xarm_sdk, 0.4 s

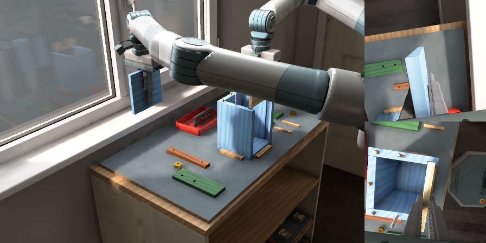R 499 -77 254, 0 0 -100, -99 10 0, 11. L 776 203 280, 0 0 -100, 99 -11 0, 11. Base. Camera -33 1121 816, 52 -72 -45, -82 -57 -4
right.set_servo_cartesian([498.6, -76.7, 254.2, -179.9, 0.0, -95.7])
right.set_gripper_position(72)
left.set_servo_cartesian([775.8, 203.3, 280.4, -179.9, 0.1, 84.0])
left.set_gripper_position(75)
base.move(0.0, 0.0, 0.0)

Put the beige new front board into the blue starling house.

right.set_servo_cartesian([499.0, -76.5, 244.7, -179.9, 0.0, -95.8])
right.set_gripper_position(0)
left.set_servo_cartesian([776.0, 203.3, 280.6, -179.9, 0.0, 84.0])
left.set_gripper_position(0)
